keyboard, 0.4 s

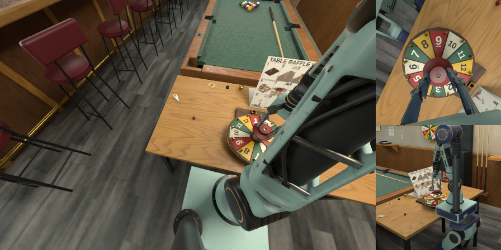R 363 502 287, 0 100 0, -54 0 84, 50. Base. Camera 660, 0 86 52, 100 0 0

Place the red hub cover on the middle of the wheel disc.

> f23 w1 x13
